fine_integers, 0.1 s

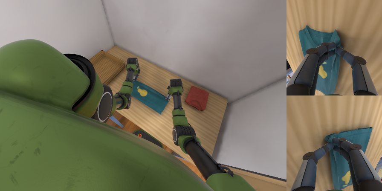R 532 56 40, -33 0 -95, -95 1 33, 0, tips 0 -10 145, 12 3 146, -12 3 147. L 534 435 40, -33 0 -94, 94 -1 -33, 0, tips 0 11 145, 12 -4 146, -12 -4 146. Base. Camera 87 37 857, 38 25 -89, 55 -84 0
53192,5562,4033,20305,-20538,-3456,0,0,-989,14468,1151,305,14621,-1152,319,14653,53426,43504,4044,-20481,-20327,3473,0,0,1082,14470,1152,-439,14648,-1151,-401,14605,0,0,0

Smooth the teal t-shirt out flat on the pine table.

54078,5498,3258,20233,-20491,-3450,0,0,1247,13273,1151,-1409,13689,-1152,-1496,13697,54299,43511,3248,-20441,-20300,3500,0,0,-1159,13286,1151,1448,13669,-1152,1262,13740,12,-4,-1
